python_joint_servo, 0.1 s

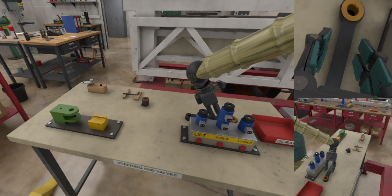R joints 140 3 42 102 119 74 137, 706 -14 919, 18 -47 -86, -94 -35 0, 49. Torso joints 455. Camera 129 40 1324, 75 38 -54, 46 -89 0
arm.servo_j([2.444, 0.055, 0.731, 1.787, 2.086, 1.283, 2.399])
arm.gripper.move(0.049)
torso.move(0.455)

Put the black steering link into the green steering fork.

arm.servo_j([2.441, 0.055, 0.732, 1.782, 2.090, 1.290, 2.392])
arm.gripper.move(0.009)
